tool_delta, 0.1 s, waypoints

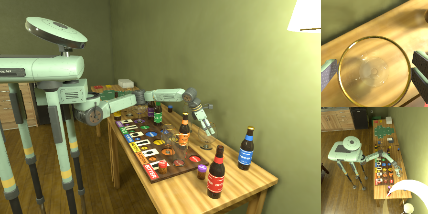R 303 480 1002, 53 85 -4, -7 0 -100, 107. Base. Camera 602, 1 33 95, 100 -2 0

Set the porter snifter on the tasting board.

R508500488500499500488 B500500500
